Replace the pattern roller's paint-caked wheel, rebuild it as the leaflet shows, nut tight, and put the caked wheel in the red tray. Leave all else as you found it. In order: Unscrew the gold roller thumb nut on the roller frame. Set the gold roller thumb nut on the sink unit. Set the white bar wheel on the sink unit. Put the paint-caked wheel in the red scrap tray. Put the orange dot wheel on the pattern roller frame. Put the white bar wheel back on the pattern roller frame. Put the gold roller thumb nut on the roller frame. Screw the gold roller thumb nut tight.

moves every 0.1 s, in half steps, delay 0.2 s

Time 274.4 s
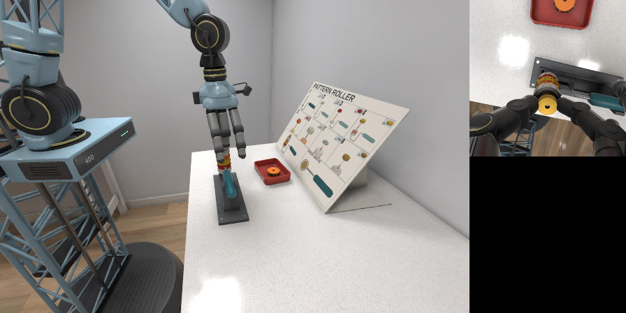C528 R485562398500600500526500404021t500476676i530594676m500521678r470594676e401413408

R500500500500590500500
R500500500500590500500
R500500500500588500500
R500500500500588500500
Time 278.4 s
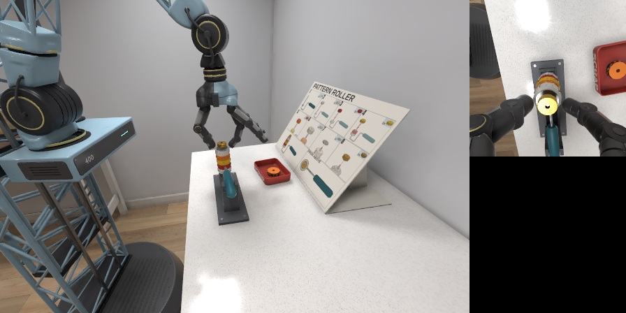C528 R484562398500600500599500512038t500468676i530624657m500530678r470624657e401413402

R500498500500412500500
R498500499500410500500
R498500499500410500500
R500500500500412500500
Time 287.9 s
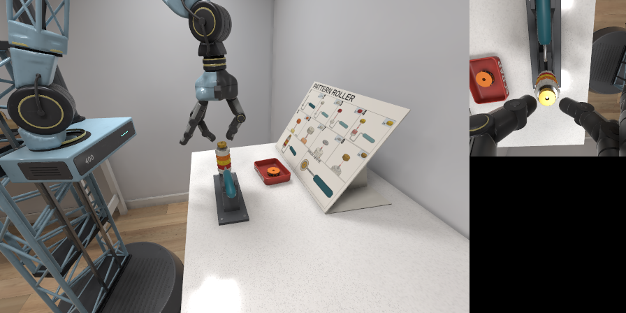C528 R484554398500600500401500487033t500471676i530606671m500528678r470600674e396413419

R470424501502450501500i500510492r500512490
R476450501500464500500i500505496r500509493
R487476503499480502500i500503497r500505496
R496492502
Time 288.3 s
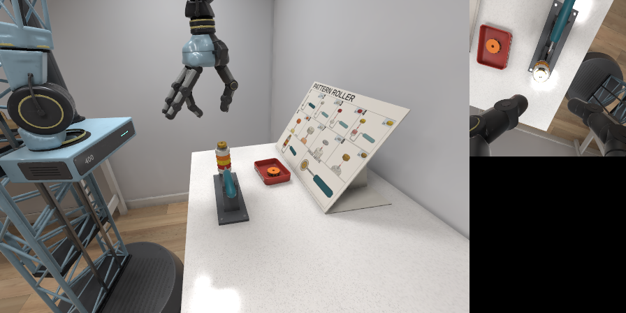C528 R479534398500600500415500448055t500460676i530621660m500538678r470619661e379408408

Ri500503497
Ri500504496
hold
hold
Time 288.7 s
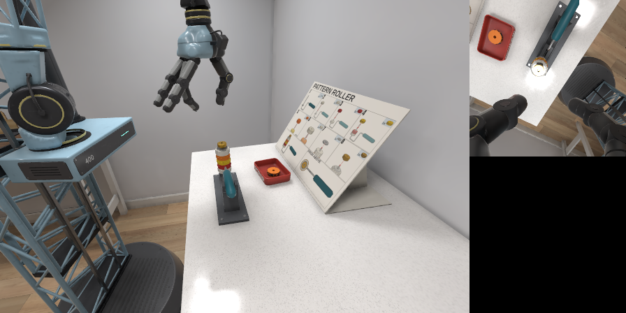C528 R477531398500600500420499440056t500460676i530621660m500538678r470624657e376407407

Ri500503497
hold
hold
Ri500503497
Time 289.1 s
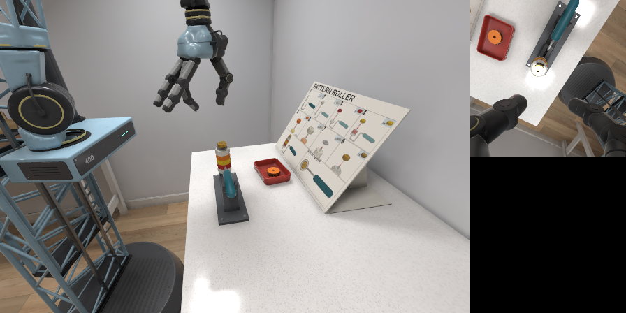C528 R477531398500600500420499441056t500460676i530621660m500538678r470624657e376407407

hold
hold
Ri500503497
hold
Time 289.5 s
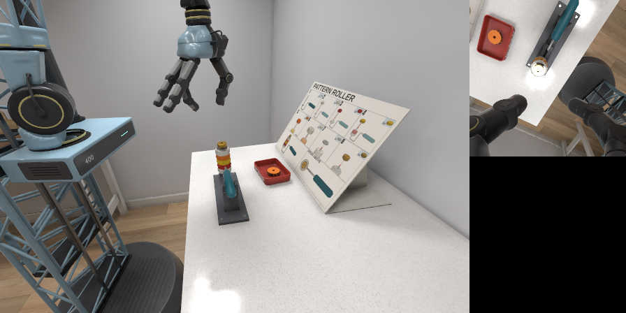C528 R477531398500600500420499441056t500460676i530620661m500538678r470624657e376407407

Ri500503497
Ri500503497
Ri500503497
hold
hold
hold
Ri500506495
hold
hold
Ri500505496
Ri500505496
Ri500505496
Ri500504496
done
